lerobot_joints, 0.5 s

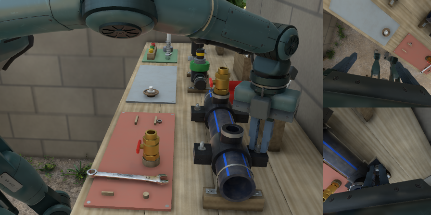R joints 104 36 -127 62 -66 71 158, 586 -328 84, 1 -1 -100, 65 -76 1, 12. L joints 109 49 -87 107 -73 103 -119, 415 205 263, 0 0 -100, 0 -100 0, 110. Torso joints 408. Base. Camera 237 -776 413, 27 86 -42, 95 -30 1
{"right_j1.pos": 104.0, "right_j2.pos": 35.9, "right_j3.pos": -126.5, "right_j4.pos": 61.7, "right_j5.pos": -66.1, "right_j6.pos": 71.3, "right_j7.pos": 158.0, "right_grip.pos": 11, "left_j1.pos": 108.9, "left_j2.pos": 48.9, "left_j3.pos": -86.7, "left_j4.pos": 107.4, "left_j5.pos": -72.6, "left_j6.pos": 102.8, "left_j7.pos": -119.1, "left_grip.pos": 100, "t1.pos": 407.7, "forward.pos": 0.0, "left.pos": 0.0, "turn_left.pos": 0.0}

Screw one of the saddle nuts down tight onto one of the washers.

{"right_j1.pos": 104.0, "right_j2.pos": 35.9, "right_j3.pos": -126.5, "right_j4.pos": 61.7, "right_j5.pos": -66.1, "right_j6.pos": 71.2, "right_j7.pos": 158.1, "right_grip.pos": 25, "left_j1.pos": 108.9, "left_j2.pos": 48.9, "left_j3.pos": -86.7, "left_j4.pos": 107.4, "left_j5.pos": -72.6, "left_j6.pos": 102.8, "left_j7.pos": -119.1, "left_grip.pos": 100, "t1.pos": 407.7, "forward.pos": 0.0, "left.pos": 0.1, "turn_left.pos": 0.0}
